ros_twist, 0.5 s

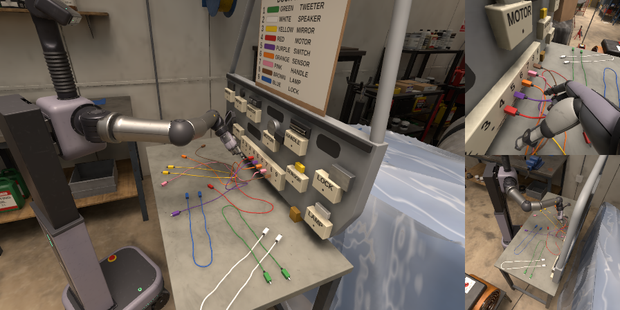R 559 -402 158, 62 -17 -77, -54 -80 -26, 61, tips 12 -11 103, 13 89 104, 6 36 62, -9 33 56. Base. Camera -239 -988 673, 69 54 -48, 63 -78 3

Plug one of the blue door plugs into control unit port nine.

twist: {linear: {x: 0.000, y: 0.002, z: 0.000}, angular: {x: 0.00, y: 0.00, z: 0.00}}
gripper: {position: 0.061}
thumb: {thumb_x: 0.000, thumb_y: 0.000, thumb_z: 0.000}
index: {index_x: 0.000, index_y: 0.000, index_z: 0.000}
middle: {middle_x: 0.000, middle_y: 0.000, middle_z: 0.000}
ring: {ring_x: 0.000, ring_y: 0.000, ring_z: 0.000}
cmd_vel: {linear: {x: -0.037, y: -0.068}, angular: {z: 0.000}}
